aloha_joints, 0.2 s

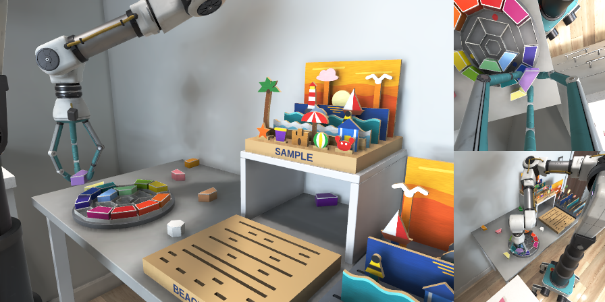R joints 86 3 -118 116 72 -67 10, 348 138 86, 1 1 -100, -31 95 0, 32, tips 0 -24 200, 18 13 199, -17 13 199. Torso joints 496. Base. Camera -278 -513 346, 91 35 -24, 35 -94 -2
[1.497, 0.060, -2.052, 2.025, 1.260, -1.174, 0.168, 0.18, 0.000, -0.024, 0.200, 0.018, 0.013, 0.199, -0.017, 0.013, 0.199, 0.496, 0.000, 0.000, 0.000]

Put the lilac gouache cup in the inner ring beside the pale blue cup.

[1.570, 0.156, -2.152, 2.167, 1.208, -1.105, -0.273, 0.10, 0.000, -0.016, 0.198, 0.013, 0.008, 0.197, -0.013, 0.008, 0.197, 0.495, 0.000, 0.000, 0.000]
